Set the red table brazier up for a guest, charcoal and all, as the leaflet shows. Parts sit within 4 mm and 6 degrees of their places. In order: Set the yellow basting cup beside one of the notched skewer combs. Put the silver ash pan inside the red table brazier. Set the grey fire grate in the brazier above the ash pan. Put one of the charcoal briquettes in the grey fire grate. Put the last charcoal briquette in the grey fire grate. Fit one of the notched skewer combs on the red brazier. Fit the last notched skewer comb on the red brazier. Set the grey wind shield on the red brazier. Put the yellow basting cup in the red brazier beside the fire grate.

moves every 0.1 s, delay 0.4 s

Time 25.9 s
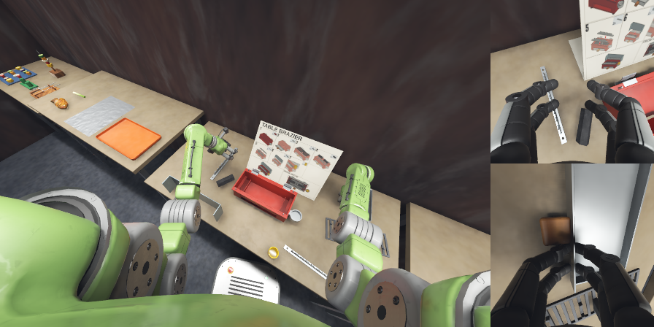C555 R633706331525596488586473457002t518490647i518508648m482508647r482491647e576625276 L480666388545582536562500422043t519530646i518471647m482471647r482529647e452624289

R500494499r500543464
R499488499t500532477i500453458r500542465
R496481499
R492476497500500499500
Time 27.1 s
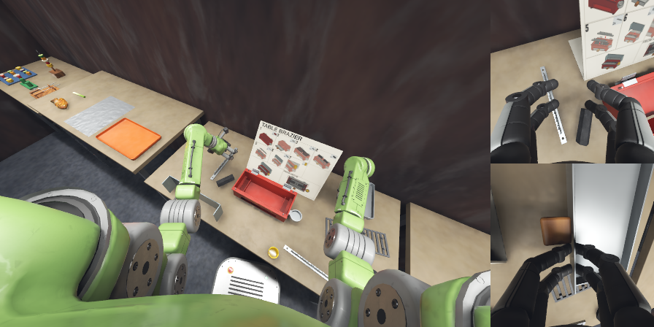C555 R619685328528595490586470458000t518494645i518506647m482506646r482494645e565625265 L480666388545582536562500422043t519530646i518471647m482471647r482529647e452623289

R461463491500499497500r500541467
R460463490501499497500
R461464489501498497500
R462468488501497498500
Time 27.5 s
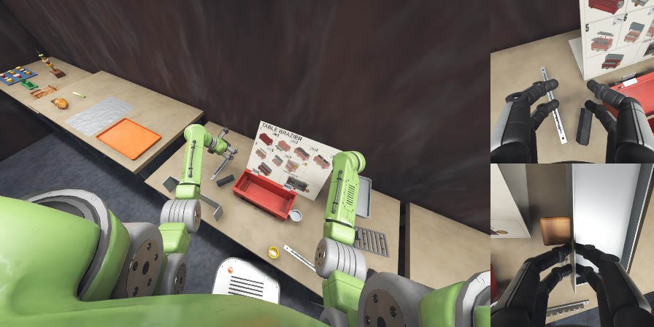C555 R603670324533594492585466459000t518494645i518506647m482506646r482494645e557624257 L480667388545582535562500422043t519530646i518471647m482471647r482529647e452624289

R463477485500493499500
R464486481499489501500e493497477
R466495478499486503500e495503473
R468501476498483504500e497506471 Le500500501
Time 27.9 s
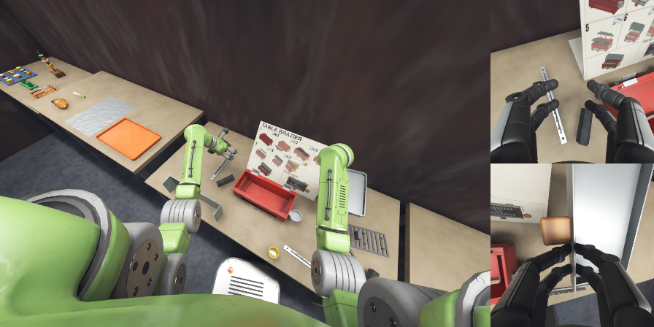C555 R587655320537593495585464461000t518494645i518506647m482506646r482494645e552619250 L480667388545582535562499422043t519530646i518471647m482471647r482529647e452624289

R468504475498482505500t500533476i500452457
R467505474497481505500
R467505474497481504500
R467505474497481504500
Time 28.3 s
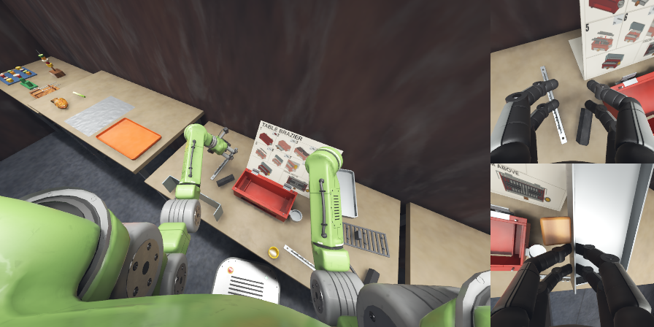C555 R572651312535594502592466479000t518494645i518506647m482506646r482494645e549618238 L480666388545582536562500422043t519530646i518471647m482471647r482529647e452623289

R467505475497481504500
R468505476497481504500
R468505475496481504500
R467505475496481504500
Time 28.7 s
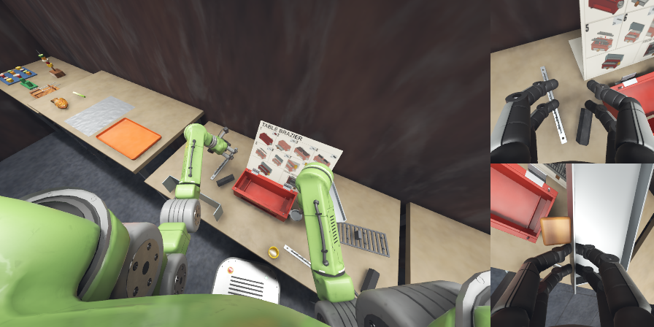C555 R558653303528596507596472506000t518494645i518506647m482506646r482494645e550618226 L480666388545582536562500422043t519530646i518471647m482471647r482529647e452623289

R467505475496482504500
R467505475496482503500
R468505475495481503500
R467505475495481502500i500452456m500455461r500541468
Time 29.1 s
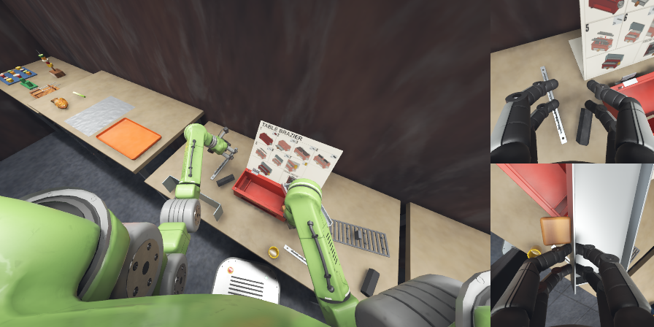C555 R545656293521597509592478533000t518494645i518506647m482506646r482494645e555618218 L480666388545582536562500422043t519530646i518471647m482471647r482529647e452623289

R467506477495482502500
R469509480496482502500
R472517487498484501500
R475527495500487500500
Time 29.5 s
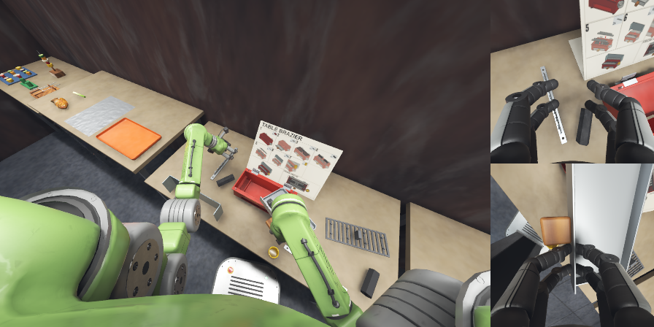C555 R531658283515599508580483557000t518494645i518506647m482506646r482494645e560619216 L480666388545582536562500422043t519530646i518471647m482471647r482529647e452623289

R479536504502490499500
R483543511504492499500
R484547515506493499500
R485549516507493499500
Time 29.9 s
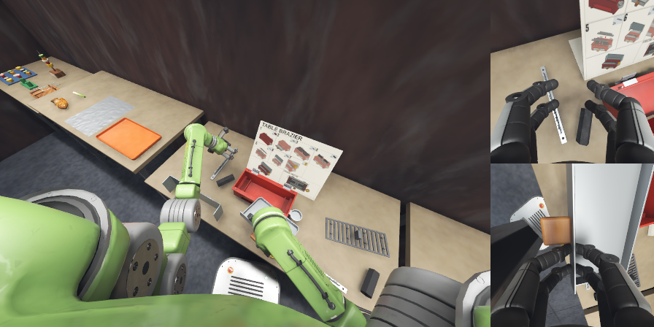C555 R519665278513599507565486574000t518494645i518506647m482506646r482494645e563623220 L480666388545582536562500422043t519530646i518471647m482471647r482529647e452623289

R485547515507493499500
R487543514506493499500i500452455r500540469
R489534511505494499500
R492525508504496500500
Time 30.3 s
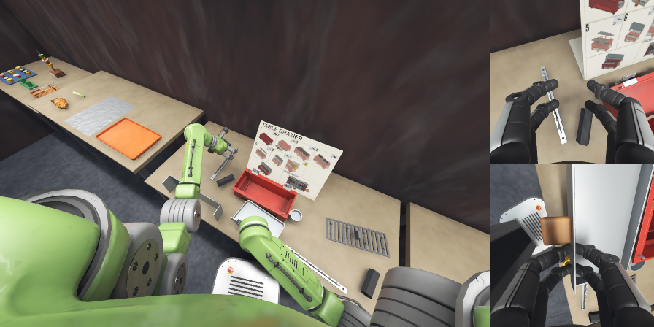C555 R512684284514598515557480580000t518494645i518506647m482506646r482494645e560634224 L480666388545582536562500422043t519530646i518471647m482471647r482529647e452623289

R496513504
R499504501
hold
hold
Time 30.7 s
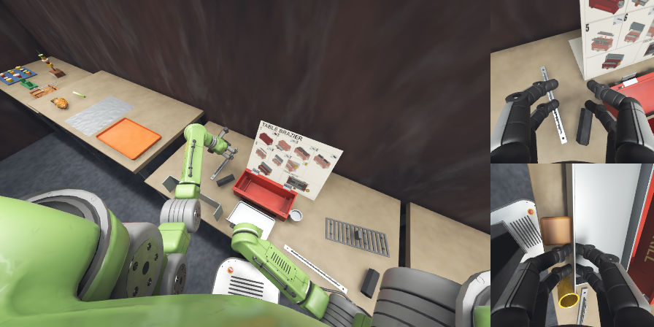C555 R508699290515596522549474583000t518494645i518506647m482506646r482494645e558639227 L480666388545582536562500422043t519530646i518471647m482471647r482529647e452623289

hold
R500499499502500500500
R501499500501500501500
R503499502500499502500
R505498505500499503500
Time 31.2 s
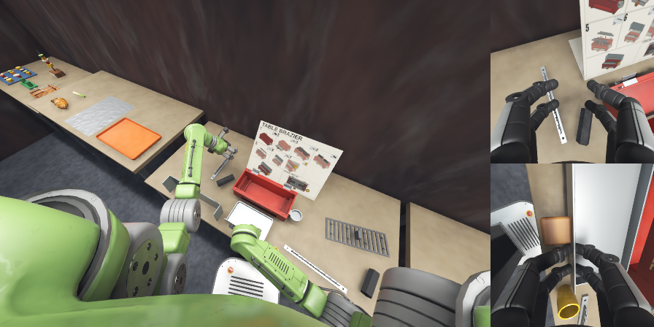C555 R507700290514596522549473583000t518494645i518506647m482506646r482494645e558639227 L480666388545582536562500422043t519530646i518471647m482471647r482529647e452623289

R506499507
R507499508i500452454r500540470
R507499509
R506499510
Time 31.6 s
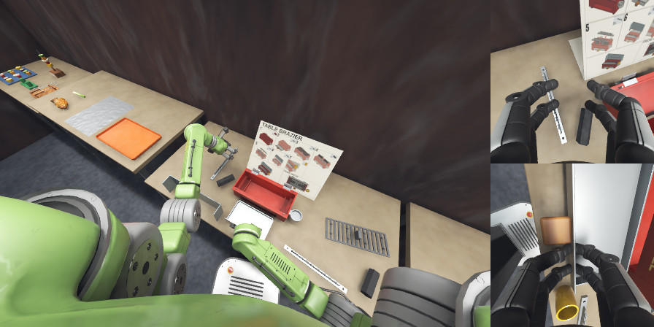C555 R508700292512597523549474583000t518494645i518506647m482506646r482494645e558639226 L480666388545582536562499422043t519530646i518471647m482471647r482529647e452623289

R507499511
R507499511
R508499512
R508499513
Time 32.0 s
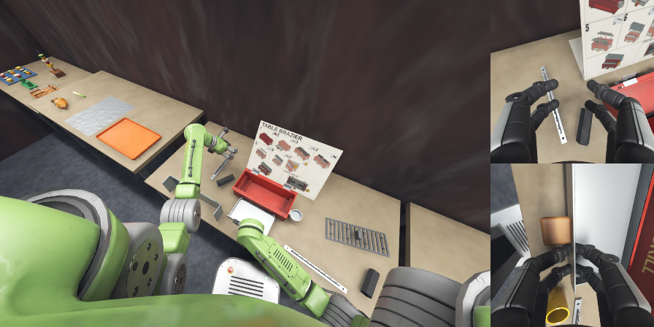C555 R511700296511597522549475583000t518494645i518506647m482506646r482494645e557640226 L480666388545582536562500422043t519530646i518471647m482471647r482529647e452623289

R509499514
R508499513
R508499512
R507500510r500540471
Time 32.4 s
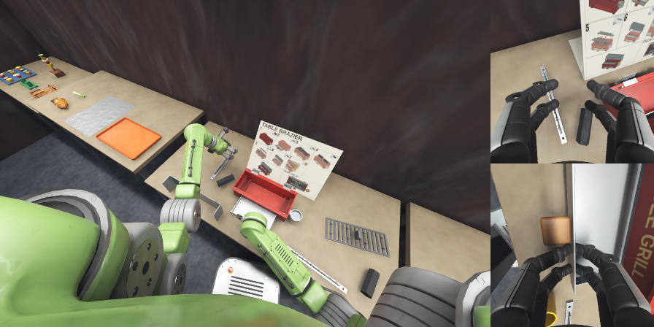C555 R514701300511597522549475583000t518494645i518506647m482506646r482494645e556640226 L480666388545582536562500422043t519530646i518471647m482471647r482529647e452623289

R506500509
R504499506
hold
hold
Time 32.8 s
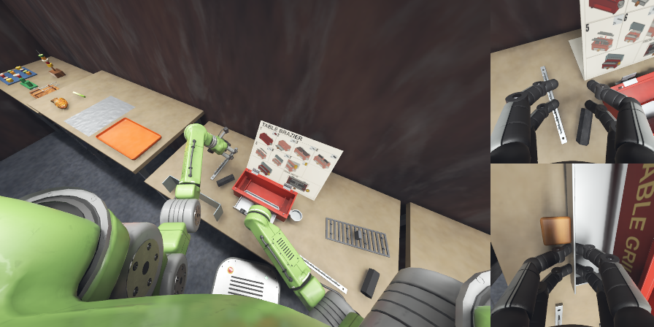C555 R518701307511597522549475583000t518494645i518506647m482506646r482494645e553641228 L480666388545582536562500422043t519530646i518471647m482471647r482529647e452623289

hold
hold
hold
R500499498
hold
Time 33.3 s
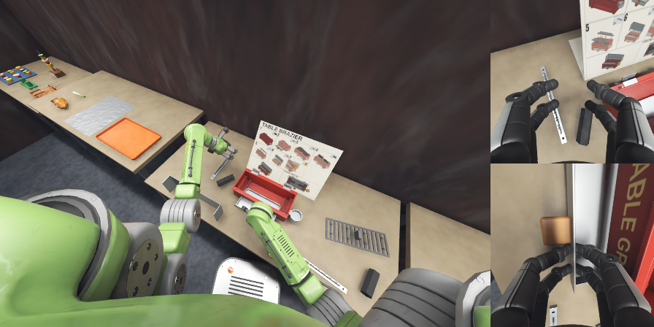C555 R519701308511597523549475583000t518494645i518506647m482506646r482494645e553641229 L480666388545582536562500422043t519530646i518471647m482471647r482529647e452623289

hold
R501499499
hold
Rt500531477i500454457m500458466r500537475
R500499500504500499500t500526483i500459466m500464475r500529483
R501499501508500497500t500521488i500465475m500472483r500521490
R502499501511500494500t500515493i500473483m500480490r500514495
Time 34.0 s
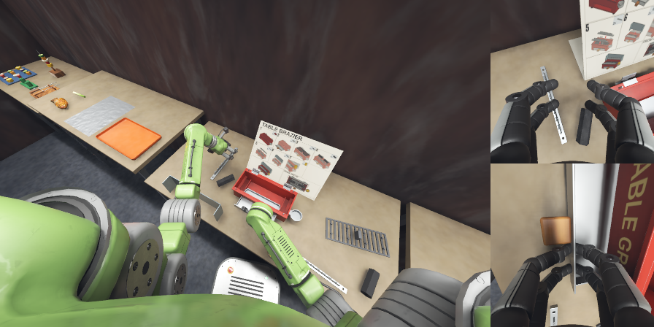C555 R519701308511597523549475583000t518494645i518506647m482506646r482494645e553641229 L480666388545582536562500422043t519530646i518471647m482471647r482529647e452623289

R502499501513500493500t500512495i500478488m500485493r500510496
R502499502513500493500t500510495i500482490m500488494r500508496
R503499503513500493500t500509495i500485492m500490495r500506497
R503499504514500493500t500508496i500487493m500492496r500505498
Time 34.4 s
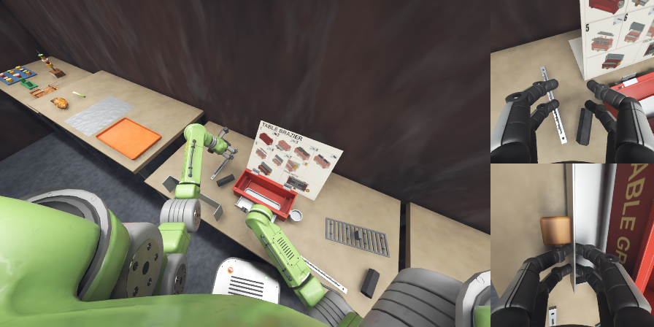C555 R519701309515595529548468581000t518494646i518506647m482506646r482493646e554641227 L480666388545582536562499422043t519530646i518471647m482471647r482529647e452623289

R503500503514500493500t500507497i500488494m500493497
R502499503512500494500i500489495r500504499
R502499503510500495500t500506498m500493497r500503499
R501498501506500497500i500489495
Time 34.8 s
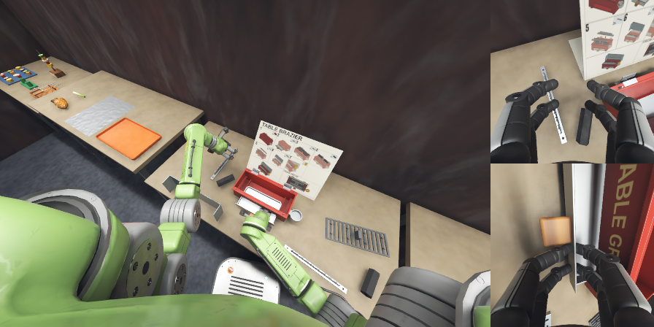C555 R520701311525586545544449574000t518493646i518507647m482508647r482493646e557642226 L480666388545582536562500422043t519530646i518471647m482471647r482529647e452623289

Rt500505498i500489495
Ri500490495m500493497
R500499499r500503499
Rt500504499i500492497m500495498r500502500
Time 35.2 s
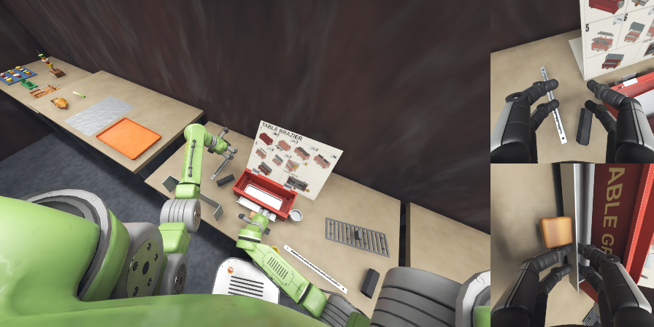C555 R522701313532575558539434565000t518492646i518508648m482509648r482492646e558642226 L480666388545582536562500422043t519530646i518471647m482471647r482529647e452623289

Rt500501500i500497499m500498499r500501500
Rt500499500i500501500m500501500r500499500
Rr500499500
Rt500498499i500501499m500501499r500498499
Rt500498499i500501499m500502499r500498499
